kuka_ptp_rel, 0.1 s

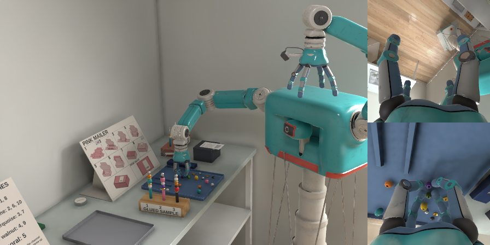R joints 44 78 -59 100 -98 73 28, 416 -445 849, -1 0 -100, -100 -6 1, 20, tips 0 -16 123, 17 0 123, 0 17 123, -17 0 123. L joints 150 61 -115 64 -42 115 -46, 402 290 1399, 1 0 -100, 25 -97 1, 126, tips 0 73 123, 73 0 123, 0 -73 123, -73 0 123. Torso joints 462. Base. Camera 1399 1105 1713, -52 -80 -31, -83 55 -4

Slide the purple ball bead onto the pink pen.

R: PTP_REL {A1 -0.16, A2 -0.33, A3 -0.14, A4 -0.38, A5 -0.25, A6 -0.25, A7 -0.10}
R: GRIP(15.6)
R: SET_thumb({thumb_x 0.0, thumb_y 3.0, thumb_z 0.0})
R: SET_index({index_x -3.6, index_y 0.0, index_z -0.3})
R: SET_middle({middle_x 0.0, middle_y -4.2, middle_z -0.3})
R: SET_ring({ring_x 5.4, ring_y 0.0, ring_z -0.3})
